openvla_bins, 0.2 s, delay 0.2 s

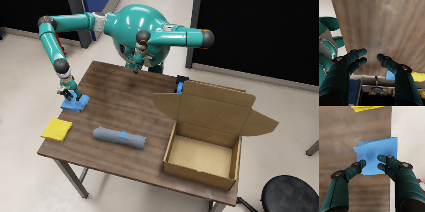R -476 -45 1425, 0 63 77, -95 -25 20, 25, tips 0 -22 146, 12 21 146, -12 20 147. L -120 -204 1410, -19 51 84, -27 80 -55, 23, tips 0 21 146, 12 -20 147, -12 -19 147. Base. Camera 1184, 1 -60 -80

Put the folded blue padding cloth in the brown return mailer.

130 120 120 118 148 148 65 128 128 128 128 129 128 128 129 128 128 128 128 128 128 128 46 128 128 128 128 128 128 128 128 128 128 128 128
